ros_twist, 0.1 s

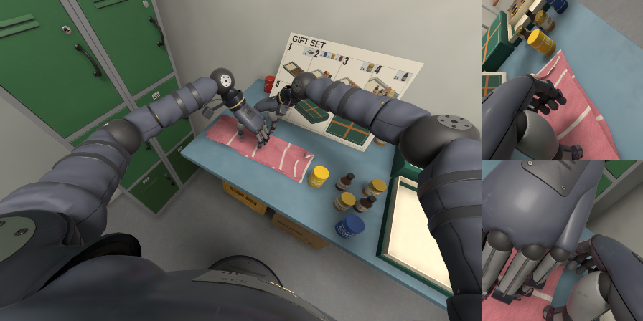R 632 60 62, -1 0 -100, 32 95 0, 61, tips 15 9 124, 21 84 126, 4 84 125, -12 85 122, -27 87 109. L 547 88 63, 10 -4 -99, 33 94 0, 61, tips 15 -9 125, 21 -85 126, 4 -84 125, -12 -84 122, -27 -87 109. Base. Head 14 55. Camera 120 17 549, 56 14 -82, 24 -97 0

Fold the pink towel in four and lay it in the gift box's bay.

right_twist: {linear: {x: -0.010, y: -0.030, z: -0.092}, angular: {x: -0.08, y: -0.01, z: 0.09}}
right_gripper: {position: 0.061}
right_thumb: {thumb_x: 0.000, thumb_y: 0.000, thumb_z: 0.000}
right_index: {index_x: 0.000, index_y: 0.000, index_z: 0.000}
right_middle: {middle_x: 0.000, middle_y: 0.000, middle_z: 0.000}
right_ring: {ring_x: 0.000, ring_y: 0.000, ring_z: 0.000}
right_little: {little_x: 0.000, little_y: 0.000, little_z: 0.000}
left_twist: {linear: {x: -0.012, y: -0.033, z: -0.094}, angular: {x: 0.01, y: 0.00, z: 0.07}}
left_gripper: {position: 0.061}
left_thumb: {thumb_x: 0.000, thumb_y: 0.000, thumb_z: 0.000}
left_index: {index_x: 0.000, index_y: 0.000, index_z: 0.000}
left_middle: {middle_x: 0.000, middle_y: 0.000, middle_z: 0.000}
left_ring: {ring_x: 0.000, ring_y: 0.000, ring_z: 0.000}
left_little: {little_x: 0.000, little_y: 0.000, little_z: 0.000}
cmd_vel: {linear: {x: 0.000, y: 0.000}, angular: {z: 0.00}}
head: {pan: 0.00, tilt: 0.00}
